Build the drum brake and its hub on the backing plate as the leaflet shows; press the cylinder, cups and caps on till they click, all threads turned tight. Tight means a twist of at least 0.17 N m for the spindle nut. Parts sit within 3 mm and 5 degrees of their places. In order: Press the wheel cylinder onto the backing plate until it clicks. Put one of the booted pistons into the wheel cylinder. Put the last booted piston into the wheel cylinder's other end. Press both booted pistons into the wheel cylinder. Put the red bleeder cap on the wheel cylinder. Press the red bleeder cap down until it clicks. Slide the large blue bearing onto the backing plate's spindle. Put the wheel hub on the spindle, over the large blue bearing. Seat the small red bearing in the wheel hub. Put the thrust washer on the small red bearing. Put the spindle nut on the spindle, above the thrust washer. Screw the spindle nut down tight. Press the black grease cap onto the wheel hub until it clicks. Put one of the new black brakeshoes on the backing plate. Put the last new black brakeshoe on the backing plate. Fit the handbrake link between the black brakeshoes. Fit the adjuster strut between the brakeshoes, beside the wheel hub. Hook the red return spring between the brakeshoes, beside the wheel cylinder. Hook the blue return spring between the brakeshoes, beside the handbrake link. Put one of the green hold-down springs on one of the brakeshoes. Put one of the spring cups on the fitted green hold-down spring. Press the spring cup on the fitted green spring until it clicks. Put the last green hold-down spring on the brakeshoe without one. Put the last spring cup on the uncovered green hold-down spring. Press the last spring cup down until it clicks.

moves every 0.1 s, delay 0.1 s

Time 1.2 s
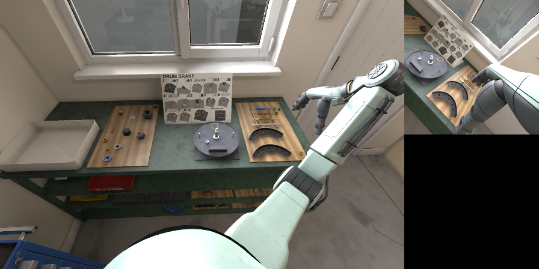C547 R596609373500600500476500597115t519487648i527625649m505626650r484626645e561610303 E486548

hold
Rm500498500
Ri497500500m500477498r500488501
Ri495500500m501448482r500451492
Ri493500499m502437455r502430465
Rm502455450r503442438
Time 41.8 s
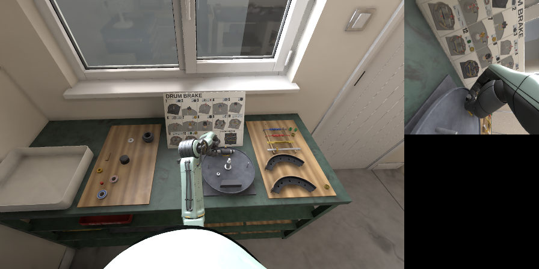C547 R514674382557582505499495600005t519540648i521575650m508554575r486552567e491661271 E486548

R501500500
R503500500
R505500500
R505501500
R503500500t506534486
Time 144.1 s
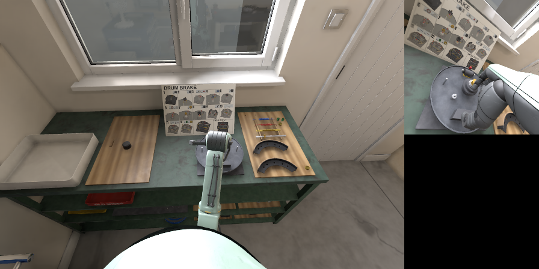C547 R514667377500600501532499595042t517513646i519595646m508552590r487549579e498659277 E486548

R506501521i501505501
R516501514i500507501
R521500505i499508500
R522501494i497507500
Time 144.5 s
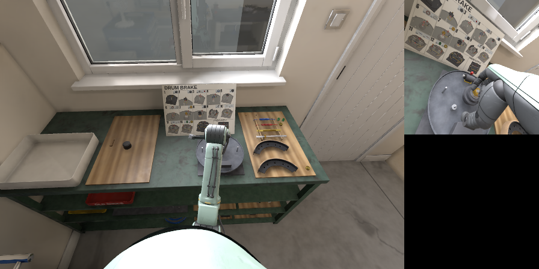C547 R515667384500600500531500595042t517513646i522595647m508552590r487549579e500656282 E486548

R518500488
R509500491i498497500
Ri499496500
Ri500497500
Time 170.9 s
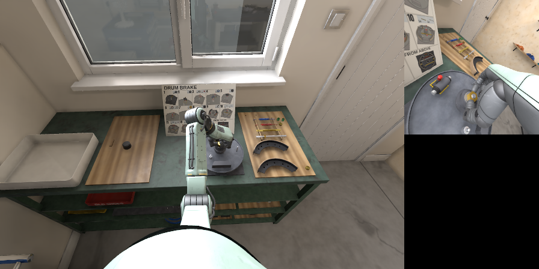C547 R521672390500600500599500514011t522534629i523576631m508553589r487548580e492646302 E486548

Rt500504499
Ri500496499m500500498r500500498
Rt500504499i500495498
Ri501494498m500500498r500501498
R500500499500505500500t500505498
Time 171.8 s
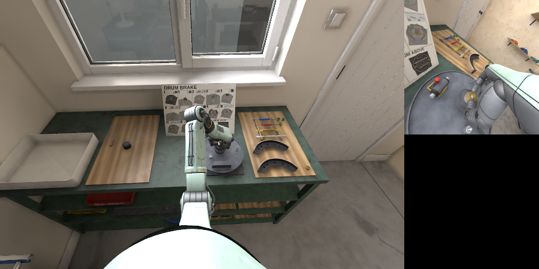C547 R521672390500600501600500504008t521536628i524574631m508553585r487549576e492644304 E486548

hold
Ri501492497m500500499
Rt501503499i501497499
Rt500499500i500501500m500500501
Rm500500501
Rt500499500i500501500
Rt500499500i500501500
Rt500497500i500503500
Rt500494501i499507500m500500501r500500501
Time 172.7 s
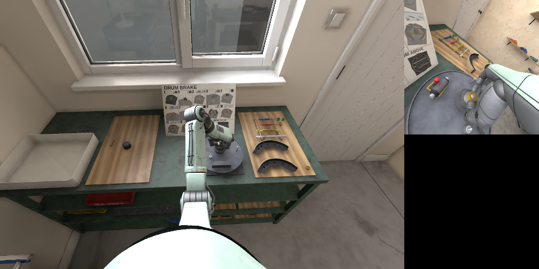C547 R521672390500600501600500503011t521534629i524576631m508553585r487549575e492644304 E486548

R500500500t501495500i499505500m500500503r500499503
Rt501499500m500500503r500499504
R499500500500499500500m500500503
R500500500500489500500t500502500
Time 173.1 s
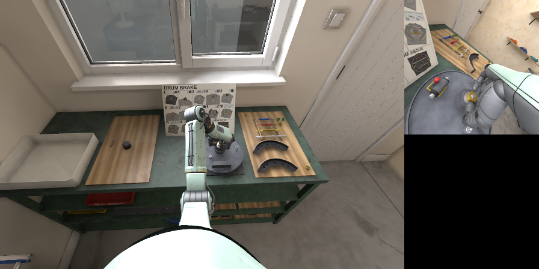C547 R521672390500600501600500503019t522529629i523582631m508553587r487548578e492644304 E486548

R500500500500476500500t500501500r500500501
R501500500500467500500m500500501
R501500500500461500500
R501500500500460500500
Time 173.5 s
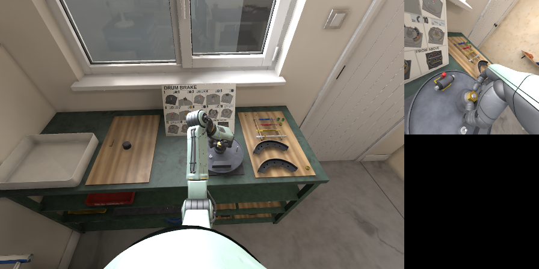C547 R521672390500600500594500534017t522531629i523582631m508553589r487548580e493649297 E486548

R501500501500460500500
R501500501501463501500
R501500500501466501500
R501500500501474500500
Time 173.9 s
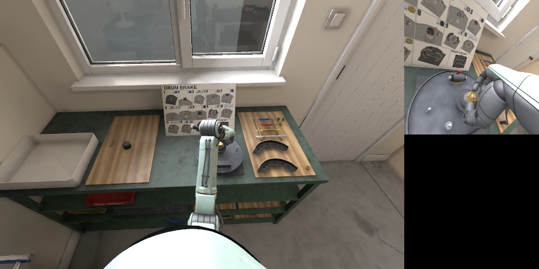C547 R521672391500600500558500581017t522531629i523582631m508552590r487548580e498654288 E486548

R501500500501487500500
R500500500
R499500500500500501500
hold
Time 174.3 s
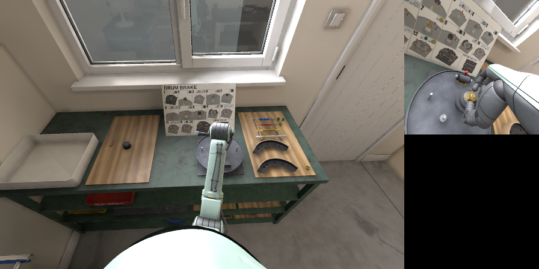C547 R521672391501600501537499593017t522531629i523582631m508552590r487548580e501655286 E486548

hold
Rt500502500i500497500
Rt500505500i500495500
Ri500495500
Ri501495500
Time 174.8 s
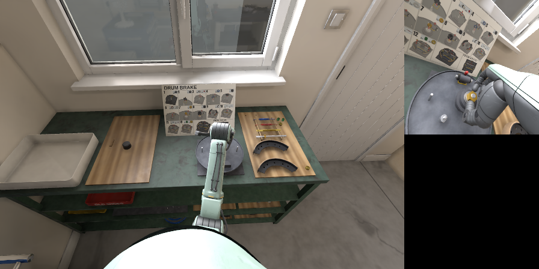C547 R521672391500600500537500593014t522533629i523580631m508552590r487548580e501655286 E486548

Rt500497500i501495500
Ri501495500
Rt501508496i501491495m500500499r500500499
Rt503521491i504481488m500500496r500500497
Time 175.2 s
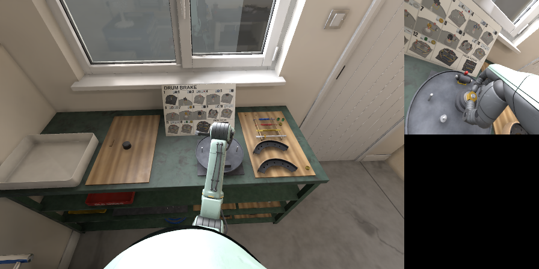C547 R521672391500600501537499593012t522533629i524575632m508552590r487548580e501655286 E486548

Rt504530484i506473480r500500496
Ri505472480m500500496r500500496
Rt503530484i504469479m500500496r500500496
Rt504530483r500500497
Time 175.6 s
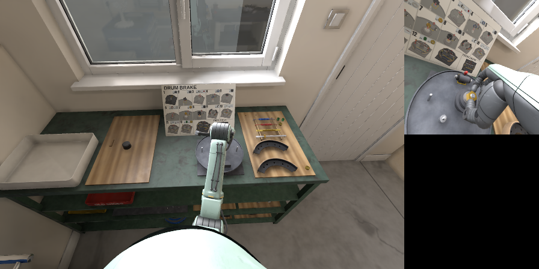C547 R521672391500600501538499593009t522536628i525575631m508553585r487548576e501655286 E486548

Rm500500496r500500497
Rm500500496r500501497
hold
R500501500499504500500m501500497r500501497
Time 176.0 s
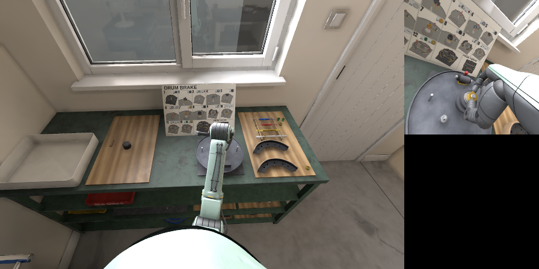C547 R521672391500600501538499593008t521537629i523575632m508553580r487549571e501655286 E486548

R500501499499516500500
R500501499499525500500m500501497r500501498
R501501499499529500500
R501501499499526500500i506470479m500501499r500502499
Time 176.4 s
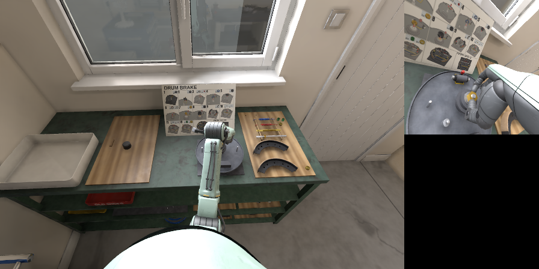C547 R521672391500600501556499583008t518537629i524575631m508553577r487550568e499654287 E486548

R501501498499515500500
hold
R501501499499502500500t511529482
hold
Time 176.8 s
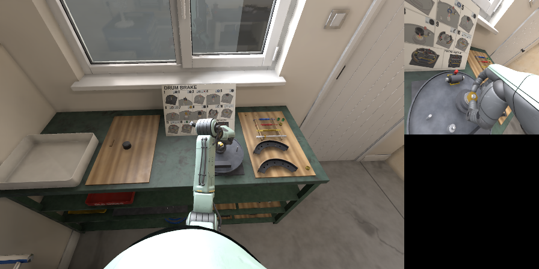C547 R521672391500600501573499568008t517537629i525575631m508554576r487552567e497653289 E486548

Rt507519490i503480489
Rt501503499i500496499
Rt499500500i499500500
Rt499499500i499501500
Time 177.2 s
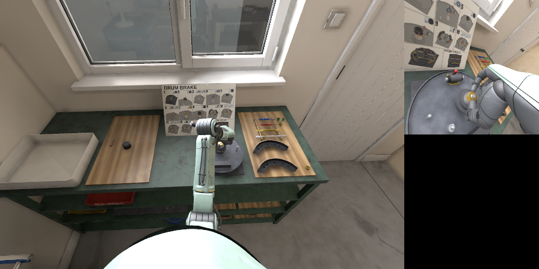C547 R521672391500600501573499568008t517537629i526575632m508554576r487552567e496653290 E486548

Rt500499500i499501500
Rt500498500i499502500
R501501500t500495500i499505500
Rt503493501i499507500m500499505r500498505
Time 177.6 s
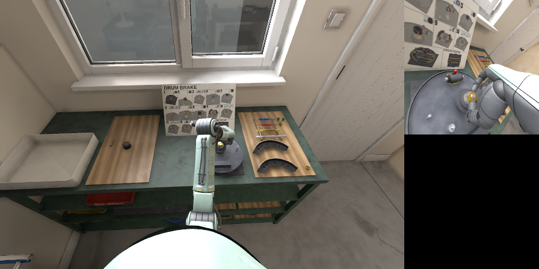C547 R521672391500600500574500567011t516535629i525577631m508554576r487552567e496653290 E486548

Rt505494500i498505500m500498509r500497508
Rt505500499i499501499m500498509r500497508
Rm499500507r500499506
Rt501503500m499501505r500500504
